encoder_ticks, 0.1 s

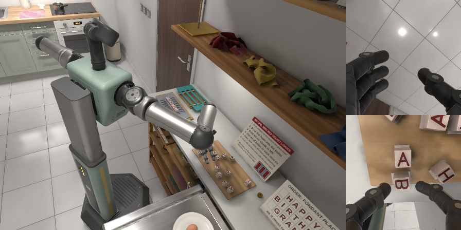R joints 116 91 -131 121 -80 -10 -131, 335 -475 81, -1 -5 -100, -33 -94 6, 33, tips 0 -27 145, 23 102 129, 0 25 146, -23 103 129. L joints 46 98 -88 84 -50 10 0, 250 699 -5, -1 0 -100, -19 98 0, 40, tips 0 29 145, 23 -28 147, 0 -28 147, -23 -28 147. Torso joints 802. Base. Camera -474 -857 1104, 60 45 -66, 64 -76 6
3373,3085,554,3422,1142,1931,556,33,0,-27,145,23,102,129,0,25,146,-23,103,129,2576,3166,1045,3000,1484,2157,2049,40,0,29,145,23,-28,147,0,-28,147,-23,-28,147,802,0,0,2048

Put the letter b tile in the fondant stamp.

3355,3079,543,3416,1170,1920,546,28,0,-23,144,23,102,130,0,20,145,-23,102,129,2576,3166,1045,3000,1484,2157,2049,40,0,29,145,23,-27,147,0,-27,147,-23,-27,147,802,0,0,2048
